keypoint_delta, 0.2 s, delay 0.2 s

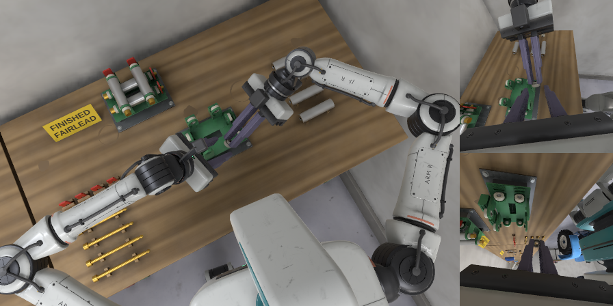R 1 950 270, -59 62 -52, 53 -19 -83, 14. L -30 941 243, 46 79 41, 66 0 -75, 42. Base. Camera 1128, 0 97 24, 100 1 0

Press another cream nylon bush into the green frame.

R500500500508497488492503512 L506510505499500500499500500 B500500500
